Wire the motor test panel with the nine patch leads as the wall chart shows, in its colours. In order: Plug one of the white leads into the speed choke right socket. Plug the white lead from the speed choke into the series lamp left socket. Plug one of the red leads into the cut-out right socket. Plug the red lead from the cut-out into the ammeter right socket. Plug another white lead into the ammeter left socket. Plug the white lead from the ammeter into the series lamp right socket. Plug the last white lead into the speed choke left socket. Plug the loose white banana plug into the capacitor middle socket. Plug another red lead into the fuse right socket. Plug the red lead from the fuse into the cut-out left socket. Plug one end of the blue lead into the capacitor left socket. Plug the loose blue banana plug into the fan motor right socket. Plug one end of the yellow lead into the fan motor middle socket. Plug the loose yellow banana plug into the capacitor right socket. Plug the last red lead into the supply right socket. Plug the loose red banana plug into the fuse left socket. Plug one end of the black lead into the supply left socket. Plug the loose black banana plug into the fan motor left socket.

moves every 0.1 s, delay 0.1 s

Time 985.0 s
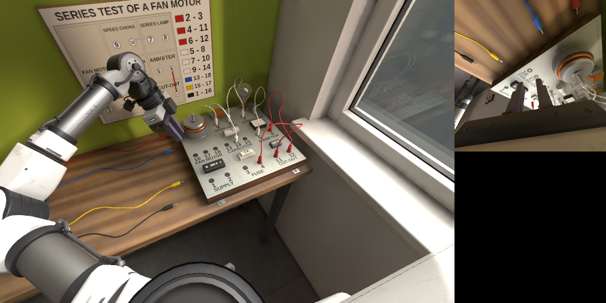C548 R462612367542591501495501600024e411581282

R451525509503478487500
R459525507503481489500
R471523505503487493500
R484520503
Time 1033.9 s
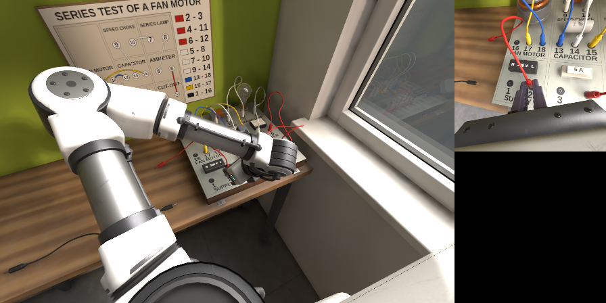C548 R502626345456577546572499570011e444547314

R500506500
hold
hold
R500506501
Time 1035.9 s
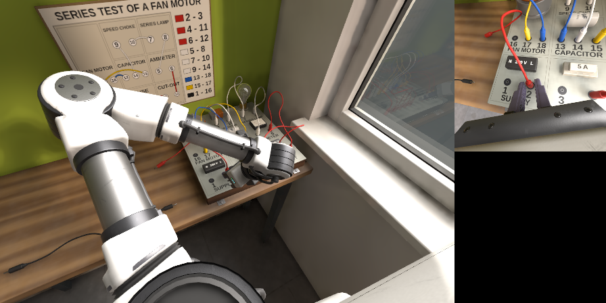C548 R502630345456577546571499570024e444549315

hold
R501498498
R505491494
R510481490
R512468488
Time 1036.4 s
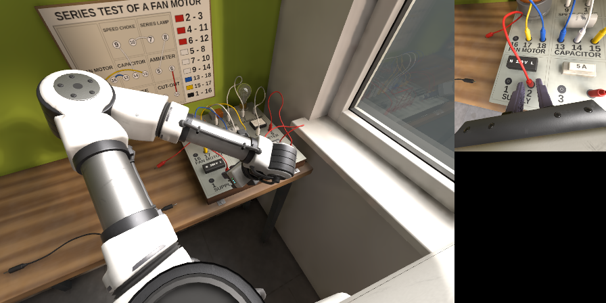C548 R503628344456577546571499570024e445548315

R510459489498503499500e497478487
R502459493494513495500e471488470
R492465499489523492500e446509456
R479476507486528491500
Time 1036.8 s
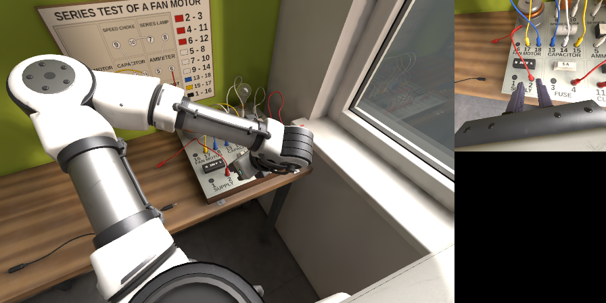C548 R506613340462580546577500564024e441541309

R470485513484529492500
R466493516484529494500
R466500517484529495500
R466504518483529497500
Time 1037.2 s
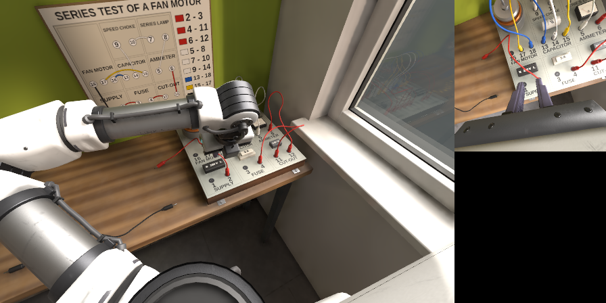C548 R495605344490593536596500527024e417554288

R466506518483529500500
R466507518483529502500
R466507517483529503500e504506511
R466507517484529505500e508499516
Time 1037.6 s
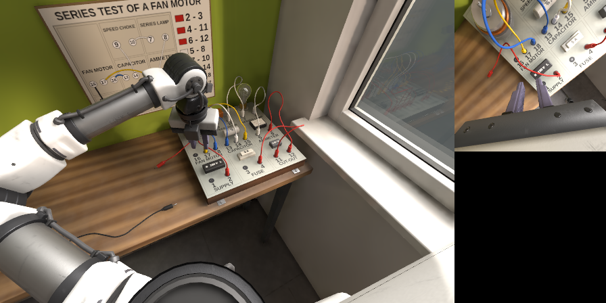C548 R481607352503599513599499484024e413565284

R467508517485530507500e513485519
R468510517485530509500e517474520
R468512517486529510500e519474521
R469516516487529511500e520478521
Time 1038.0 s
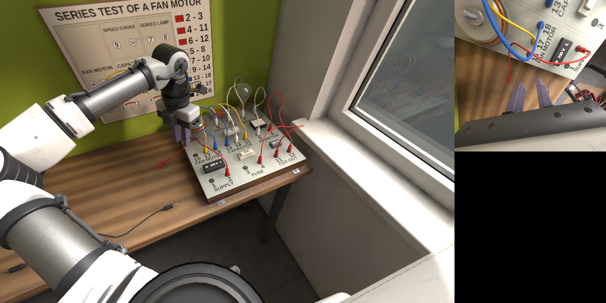C548 R467611360494599490583499444024e418560291

R472519515489528512500e517488519
R479522511492524512500e512499516
R487523507495518509500e507506512
R494522503498509505500e503507507
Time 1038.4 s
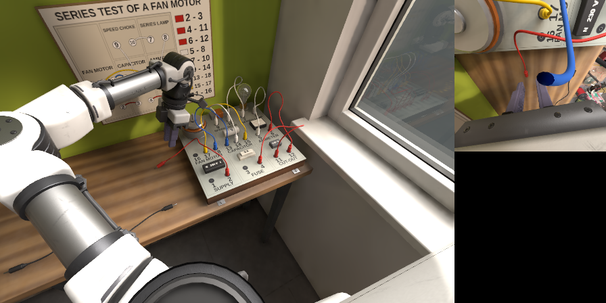C548 R455619366472594480555499416024e425555299

R499517501500503502500
R500509500
hold
hold
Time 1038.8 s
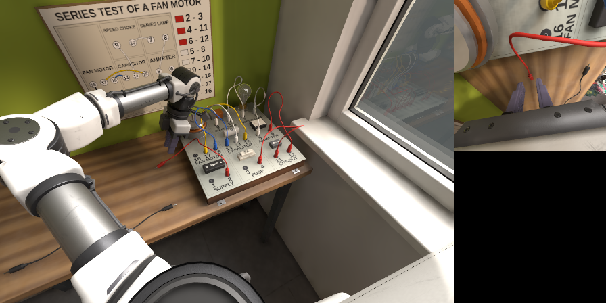C548 R453626367466592481547500412024e426558301

R494505497498500503500
R487512493496500507500
R481520490494500511500
R479525489493501513500e509499510
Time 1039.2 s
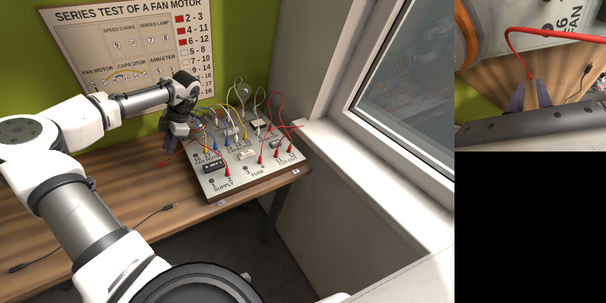C548 R451629365461590479547500412024e426558302

R484525492494501511500e512495512
R491521496496500508500e510500511
R497516499e505505507
R500512500
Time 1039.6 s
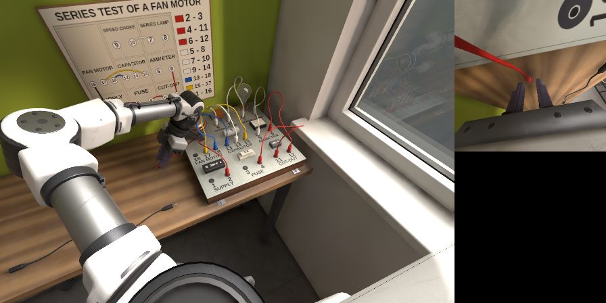C548 R444639362448580472547500412024e430558306

R501507500
hold
hold
R500502500500500500476
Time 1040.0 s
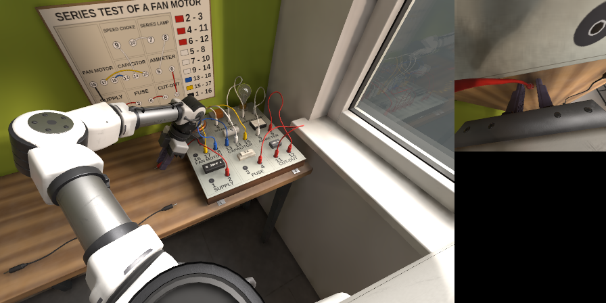C548 R444642362447580472547500412024e430560307

hold
hold
hold
hold
hold
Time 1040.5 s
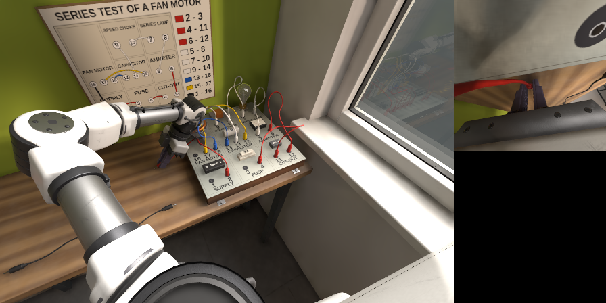C548 R444642362447580471547500412012e430560308

hold
hold
R501492499500500499500
R504482498501499498500
R513471496504493494500
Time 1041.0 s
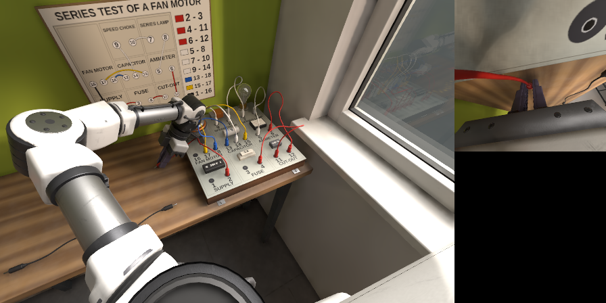C548 R444639362447580472547500412011e430559307

R524465493507486489500e493483486
R535463490509482486500e491483482
R544465488512480485500e490486481
R549468486513478485500e489488479
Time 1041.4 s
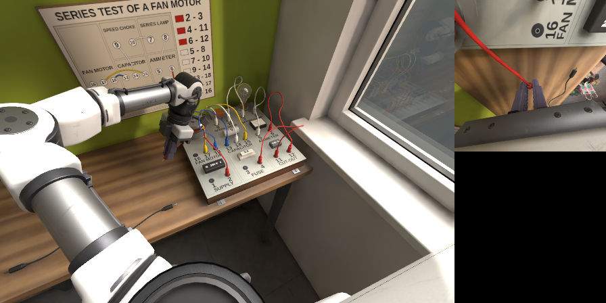C548 R456625358467590473564500423011e427553301

R550470486514478486500e489488478
R551471486516478487500e488495479
R552471486517478489500e487503482
R552472486518479490500e491500485
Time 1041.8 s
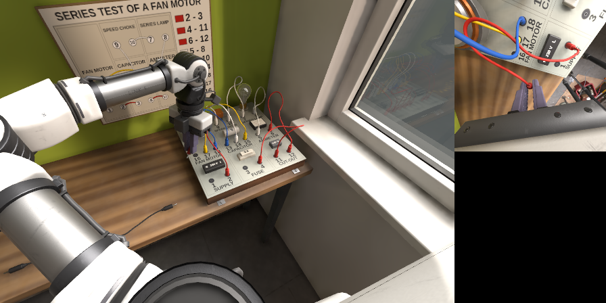C548 R477611352492599488585500448011e422548292

R552472486518479491500e494503492
R552473486519479493500e500499499
R553477488519479494500e506499510
R553491493519479496500e514496521
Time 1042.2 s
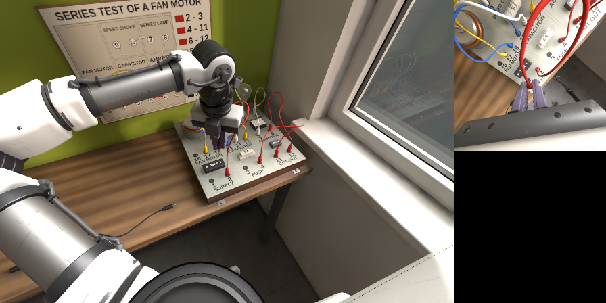C548 R499599346503599515597500477011e420548288

R549509500520479497500e522501533
R533530509520479499500e524503533
R516545515519479500500e523505530
R503546516517482501500e518520529
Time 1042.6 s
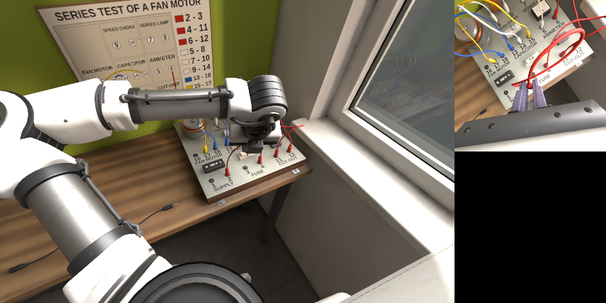C548 R517609348495589545599499512011e431548303

R498540514513487502500e513527526
R496531511507492501500
R497521507
R498510503
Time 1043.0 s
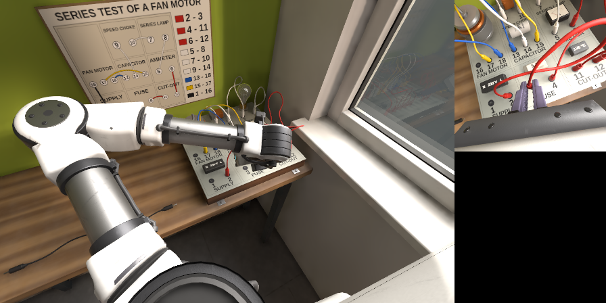C548 R516622352487583555597498525011e435556310

R499503501
hold
hold
R499504500500500501500
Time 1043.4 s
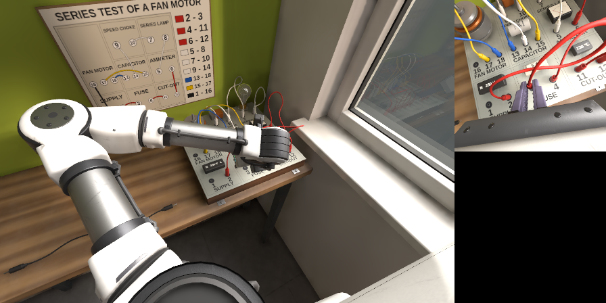C548 R516624353488583555597498525011e435558311

R499507500
R500507500
R500506499
R500507499
